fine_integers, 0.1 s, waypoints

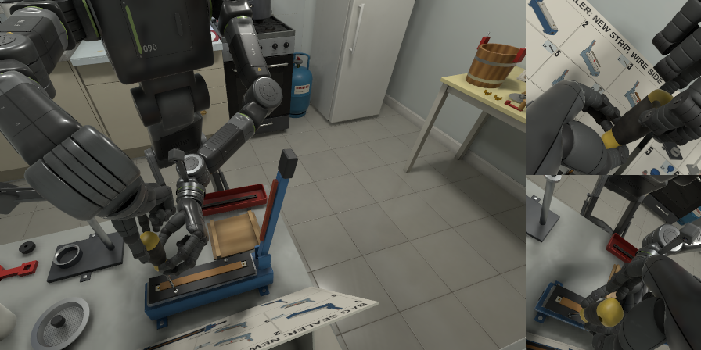R 556 -214 281, 16 -6 -98, -92 34 -18, 52, tips 15 13 125, 24 80 126, 6 80 126, -10 40 66, -21 39 60. L 557 -211 207, 39 -90 -21, -92 -40 3, 20, tips 15 -29 124, 24 -63 125, 6 -65 125, -10 -44 56, -22 -42 51. Base. Camera 877 -176 659, -63 38 -68, 52 85 -1
55592,-21374,28072,-17307,24936,-2231,5192,1469,1337,12459,2415,8048,12587,626,8010,12560,-964,4017,6613,-2131,3935,5958,55654,-21059,20653,16987,-10765,13411,1969,1452,-2928,12442,2381,-6279,12529,591,-6515,12538,-984,-4350,5556,-2232,-4214,5057,0,0,0

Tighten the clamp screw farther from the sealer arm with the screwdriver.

55545,-21371,27697,-17297,24951,-2161,5239,1465,1347,12459,2415,8101,12586,625,8015,12556,-969,4021,6562,-2114,3936,5970,55626,-20989,20405,16972,-10881,13523,472,1852,-4828,11842,2255,-5482,12335,591,-5615,12138,-993,-4368,5545,-2200,-4216,5049,86,-23,-4
